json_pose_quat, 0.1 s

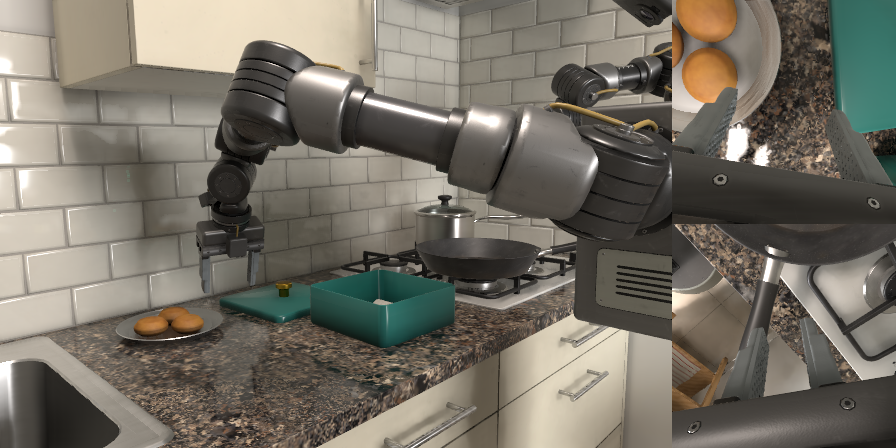R 410 -335 176, 0 0 -100, 92 -39 0, 28. L 690 357 91, 34 -11 -93, -23 -97 3, 75. Camera -179 844 324, 75 -65 -13, -66 -75 -2
{"right": {"position": [0.410, -0.335, 0.176], "rotation": [0.001, 0.833, 0.554, -0.002], "gripper": 0.028}, "left": {"position": [0.690, 0.357, 0.091], "rotation": [0.037, 0.977, -0.111, 0.177], "gripper": 0.075}}

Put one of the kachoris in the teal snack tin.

{"right": {"rotation": [0.001, 0.833, 0.553, -0.002]}, "left": {"position": [0.722, 0.399, 0.086], "rotation": [0.041, 0.965, -0.167, 0.195]}}
